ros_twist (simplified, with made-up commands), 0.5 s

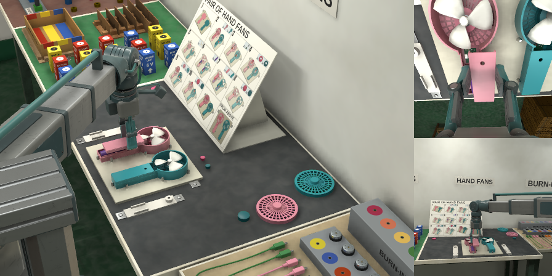R 564 -447 63, 0 -1 -100, -100 1 0, 37. Camera -844 -40 1084, 75 -33 -58, -41 -91 -1

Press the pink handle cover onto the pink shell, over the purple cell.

twist: {linear: {x: 0.013, y: 0.011, z: -0.014}, angular: {x: -0.01, y: 0.01, z: 0.02}}
gripper: {position: 0.025}
